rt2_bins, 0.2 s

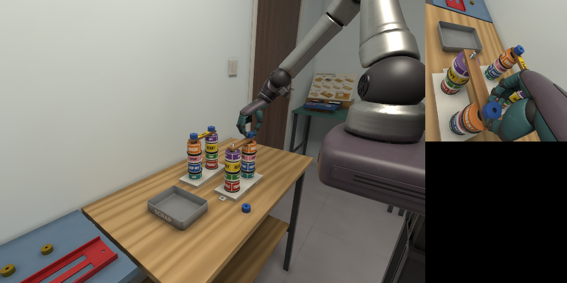R 461 -131 1012, 0 1 -100, 69 73 0, 22, tips 13 27 124, 25 63 125, 6 64 125, -10 41 57, -22 41 51. Base. Camera 61 599 1283, 59 -73 -35, -78 -63 0

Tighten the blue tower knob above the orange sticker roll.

0 128 128 128 127 129 46 242 128 126 130 129 129 130 129 130 130 128 128 128 128 128 128 128 128 128
